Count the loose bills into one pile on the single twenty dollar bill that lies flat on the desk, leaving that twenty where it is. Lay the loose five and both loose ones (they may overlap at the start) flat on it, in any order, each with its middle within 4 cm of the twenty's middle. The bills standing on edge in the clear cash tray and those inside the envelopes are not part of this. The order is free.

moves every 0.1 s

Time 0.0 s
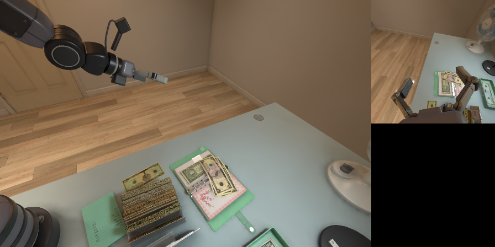C543 R479555350569557545568471433092

hold
R507501498497499501500
R517503494491496503500
R519505492490495504500
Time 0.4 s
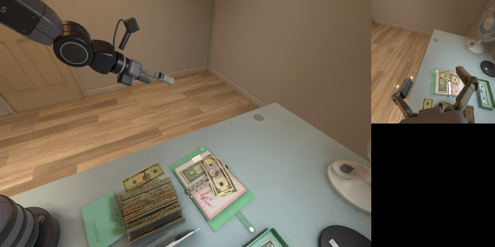C543 R484556348565562543572468438092

R514506494493496503500
R511506496495497502500
R510506496495497503500
R511506495495498503500
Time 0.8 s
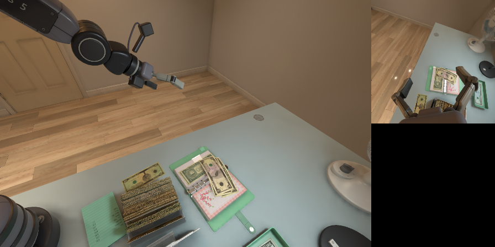C543 R489558346560569541576466445092

R511507494494498502500
R510507496495497502500
R509505498496497503500
R510507497496496503500
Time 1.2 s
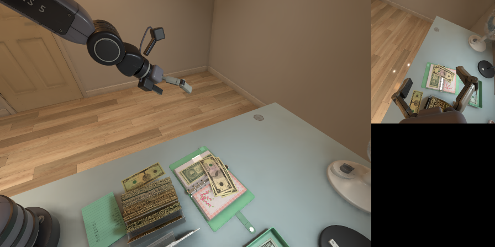C543 R493561345556574537579465450092

R521519492493492507500
R533533487488487511500
R537542485488484513500
R536546485490483514500
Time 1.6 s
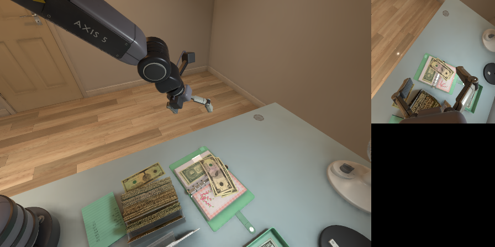C543 R507576339535587534592473472092

R533549487493482513500
R531551488495481512500
R528552489498480510500
R526553490500480509500
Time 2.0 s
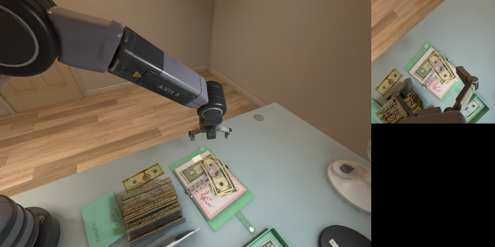C543 R520598334509593535599489502092

R523554491502480507500
R521555492504480505500
R518551494504485503500
R514544495502491501500
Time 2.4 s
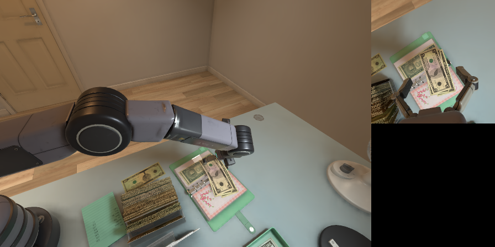C543 R528621331493591540596496527092

R510533497
R507524498
R504514499
hold
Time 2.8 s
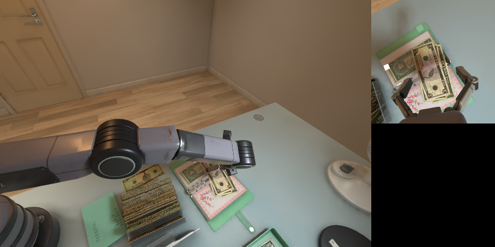C543 R530630330492591540596496529092

hold
R500500500
hold
hold
R500505500
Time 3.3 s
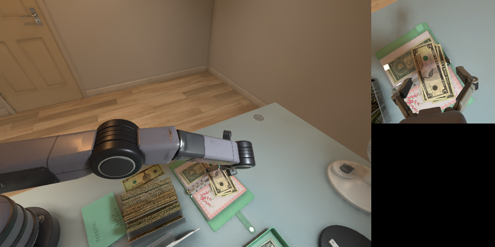C543 R530630330492591540596496528092

R499511500
R499516500500499501500
R499518500
R499516499
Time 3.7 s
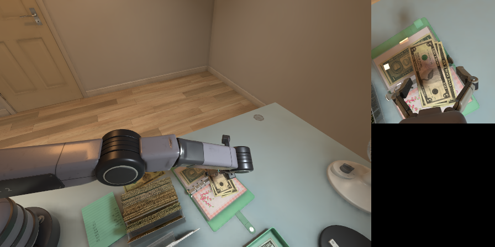C543 R530636330491591540596496529092

R500512499
R500509500
R500506500500500500492
R501501500
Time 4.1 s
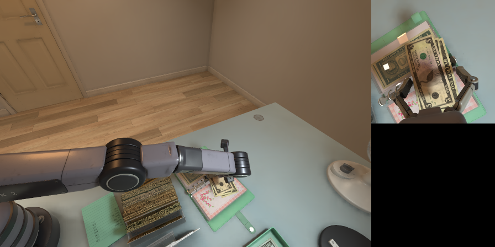C543 R530640330491591540596496529091

R500498498500500500484
R500496498
R500496499500500500487
R501497499
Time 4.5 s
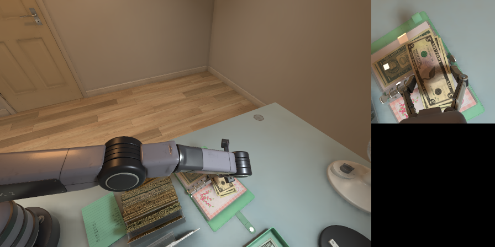C543 R530639329491591540596496529072

R501497499500500500484
R500497499
R500497499500500500490
R500496499500500500490
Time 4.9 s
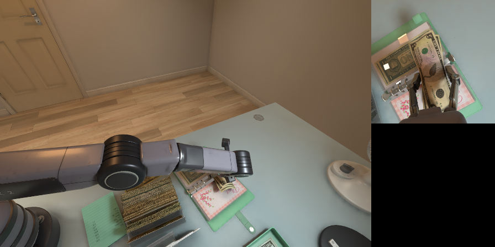C543 R530638329491591540596496529055

R500494499
R500491499
R500489500
R500485500
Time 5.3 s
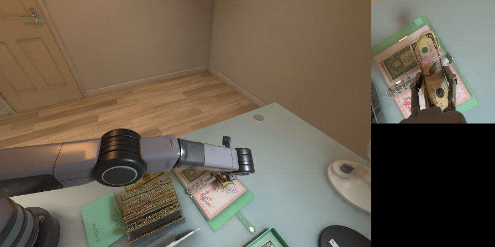C543 R530634329491591540596496529047

R500483500
R500484500
R500487500
R500492500
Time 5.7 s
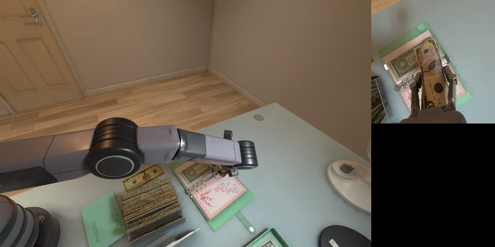C543 R530627329491591540596496529047

hold
hold
hold
R499494500498506500500
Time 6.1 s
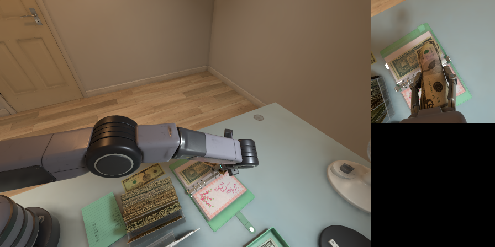C543 R530627328492592539596497528047

R496487500496512501500
R493484501496516500500
R489483501495517499500
R486483500495518499500
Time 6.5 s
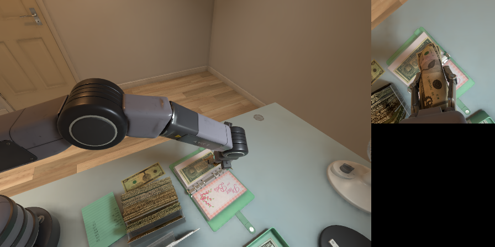C543 R527620329499594535600498508047

R484484500496518498500
R481486501496518497500
R478487501496518496500
R476488501497518495500
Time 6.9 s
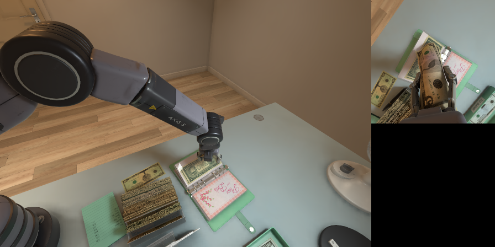C543 R518613329514595526597492478047

R474489501498517494500
R471490501499517493500
R469491501500517492500
R466493502502516491500
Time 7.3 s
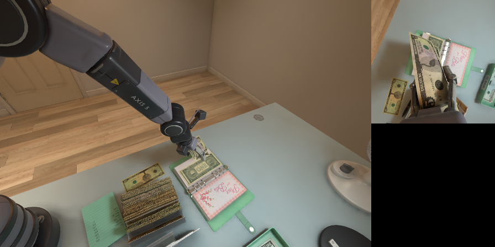C543 R507610330529594520588482456047

R462494501503515491500
R457496501506514490500
R453498501508512489500
R450500502510509491500
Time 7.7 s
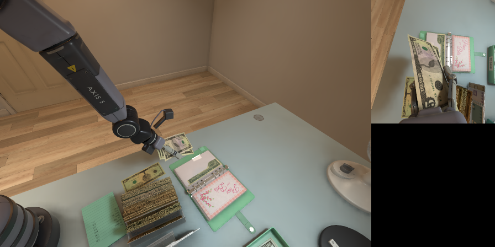C543 R486608330549585521572474436047

R448504501511507492500
R448510501512504495500
R451516499511501498500
R460523499509500500500
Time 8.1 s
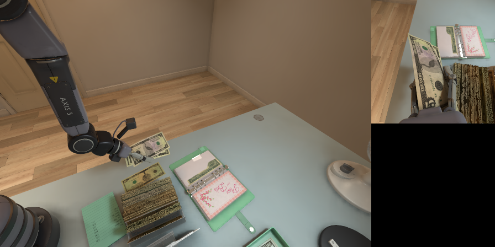C543 R464613330555577532568481429047

R471527498507499502500
R484526498505499502500
R494521498503499501500
R499512499502499501500
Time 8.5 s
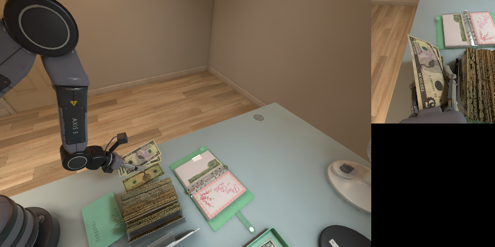C543 R458623330553576537569487429047

R500505499
hold
hold
hold
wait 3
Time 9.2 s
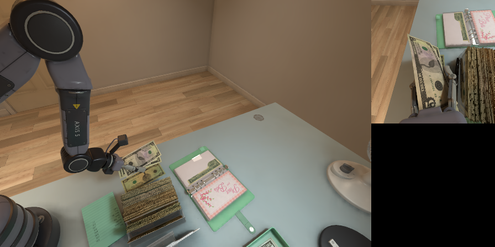C543 R458624330553576538569488429047

R499507499
R497514498500501499500
R496518497499502499500
R496521496
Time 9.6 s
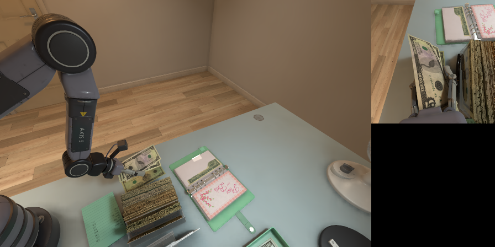C543 R456630329554576536568487428047

R497520496
R497518497
R497515498500501499500
R498512499
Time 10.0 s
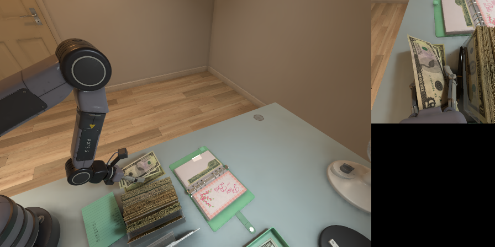C543 R455637327555576536567486427047

R499509499500500500500
R500506500
hold
R500501500500500500536
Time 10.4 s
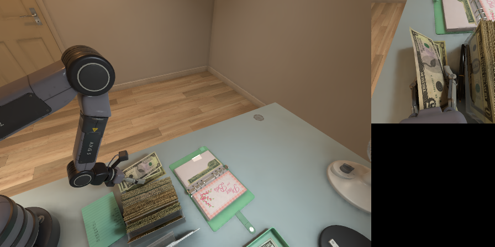C543 R455639327555576536567486427047

hold
hold
hold
hold
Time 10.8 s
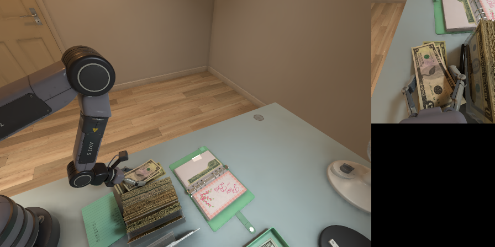C543 R455639327555576536567486427075

hold
hold
hold
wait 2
R500493500
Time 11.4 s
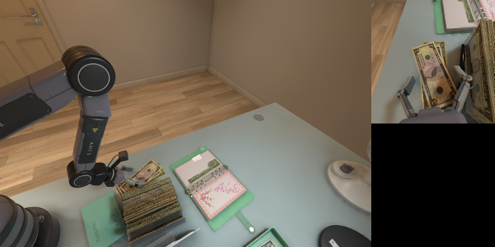C543 R455639327555576536567486427083

R499485501499500501500
R497475501497500504500
R496467501495500507500
R495461501494500509500
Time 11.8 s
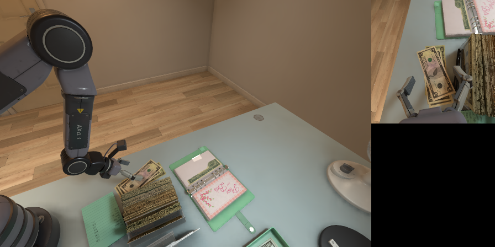C543 R454629328550580533568487428083

R494460501493500510500
R495465501493500510500
R496473501494500509500
R498485500
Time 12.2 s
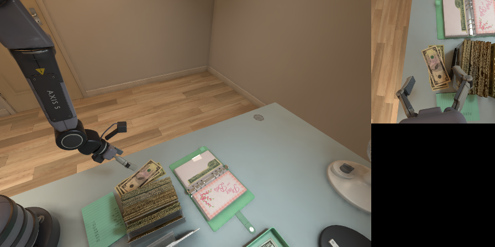C543 R452613328538589524570490429083

R499496500499500502500
hold
hold
hold
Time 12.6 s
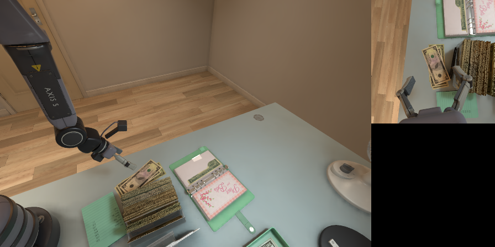C543 R452613328537590524570491429083

hold
hold
hold
hold
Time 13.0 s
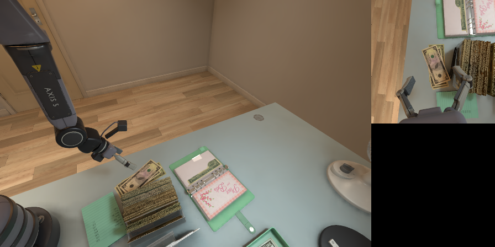C543 R452613328537590524570491429083

hold
hold
hold
hold
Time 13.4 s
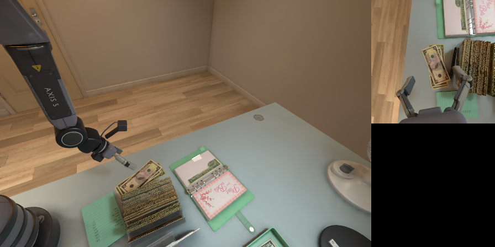C543 R452613328537590524570491429083

done
